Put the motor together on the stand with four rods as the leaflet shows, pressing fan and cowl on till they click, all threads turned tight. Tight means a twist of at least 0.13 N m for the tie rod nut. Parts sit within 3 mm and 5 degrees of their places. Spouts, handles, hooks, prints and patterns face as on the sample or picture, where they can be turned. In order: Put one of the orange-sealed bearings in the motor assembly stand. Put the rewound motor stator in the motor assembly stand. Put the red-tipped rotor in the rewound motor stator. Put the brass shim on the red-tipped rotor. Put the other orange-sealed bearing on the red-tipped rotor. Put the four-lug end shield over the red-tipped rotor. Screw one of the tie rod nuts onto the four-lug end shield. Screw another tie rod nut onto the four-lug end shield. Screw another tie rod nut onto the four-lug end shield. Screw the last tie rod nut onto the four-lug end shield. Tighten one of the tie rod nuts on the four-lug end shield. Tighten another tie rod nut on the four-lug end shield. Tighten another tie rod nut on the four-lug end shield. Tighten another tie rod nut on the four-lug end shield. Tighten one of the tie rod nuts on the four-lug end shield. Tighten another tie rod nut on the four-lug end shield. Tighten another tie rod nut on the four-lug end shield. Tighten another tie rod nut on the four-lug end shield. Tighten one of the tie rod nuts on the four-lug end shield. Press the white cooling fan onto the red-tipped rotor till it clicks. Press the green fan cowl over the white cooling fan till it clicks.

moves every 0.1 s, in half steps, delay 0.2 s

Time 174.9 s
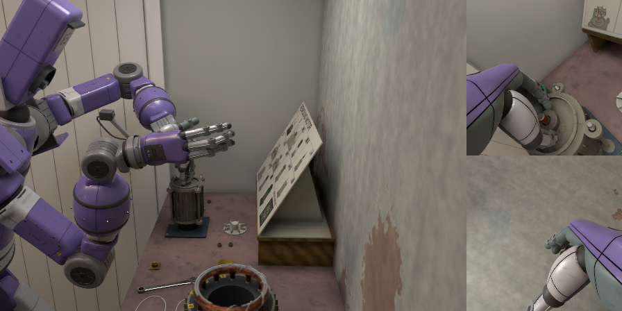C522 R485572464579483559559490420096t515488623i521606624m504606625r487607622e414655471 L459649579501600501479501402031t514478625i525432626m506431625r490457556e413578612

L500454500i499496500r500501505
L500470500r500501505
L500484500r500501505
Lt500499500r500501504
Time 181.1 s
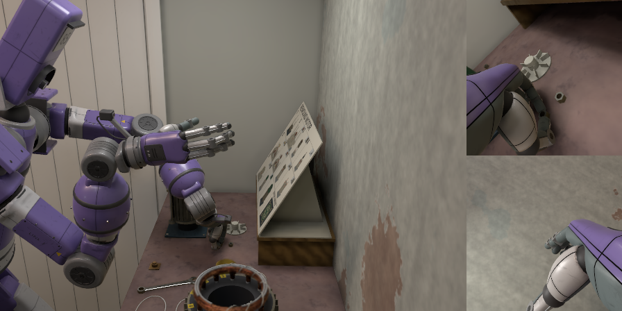C522 R485572464579482559559490420096t515488623i521606624m504606625r487607622e414655471 L485695551499600500469500405001t518466606i518443608m506457569r490460562e431611574

L500496500
L500488500m500500497r500499497
L500474500500498500500
L500458500500494500500
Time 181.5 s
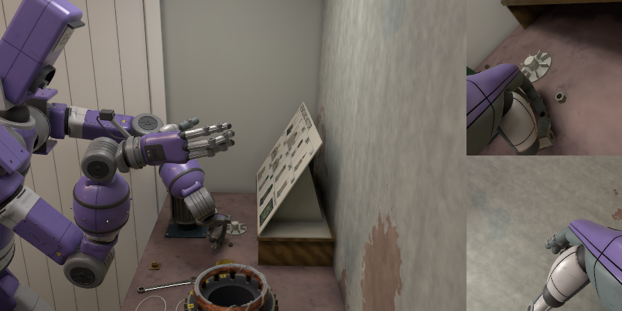C522 R485572464579482559559490420096t515488623i521606624m504606625r487607622e414655471 L485694551499600500469500405001t517466606i518443608m506457566r490460558e431610574

L501440501500488500500m500499498r500499499e504462507
L501416501500482500500e506448506
L500398503501478501500e503444506
L500388503501476501500e500446506
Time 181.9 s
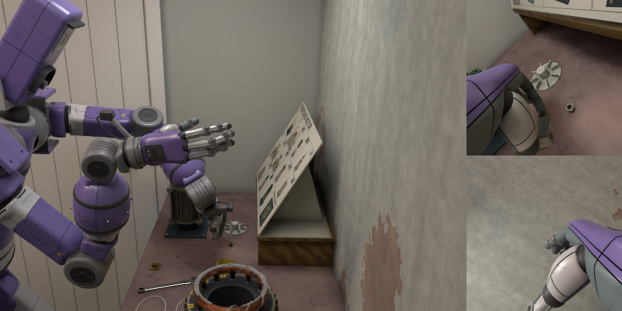C522 R485572464579482559559490420096t515488623i521606624m504606625r487607622e414655471 L486684551500600500475500403001t517466606i518443608m506456563r490458556e432605575

L495388513501470501500e497446508
L488390531501462501500e494444517
L476408556501454501500e489436527
L467438581501448501500e482438539
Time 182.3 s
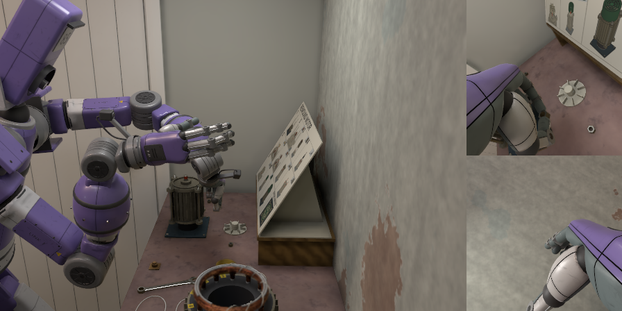C522 R485572464579482559559490420096t515488623i521606624m504606625r487607622e414655471 L485660553499600500496500400001t517466606i518443608m506456563r490458556e432593577

L459462599501444501500e476446550
L458486606501446501500e473466559
L459502599501452501500e476490559
L465502585501458501500e476498553
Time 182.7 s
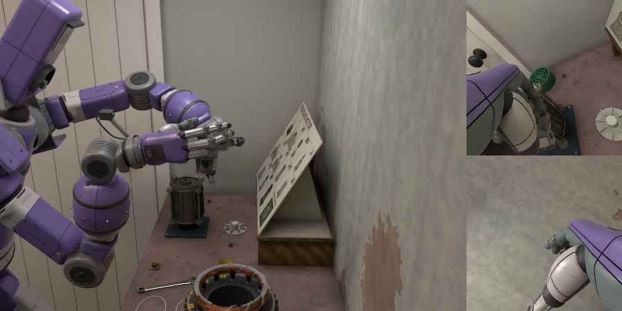C522 R485572464579482559559490420096t515488623i521606624m504606625r487607622e414655471 L477647571499600501534501406001t517466606i518443608m506456563r490458556e428580586

L471502566501468501500e479500542
L480504543501480501500e488508528
L489500524501488501500e494504514
hold
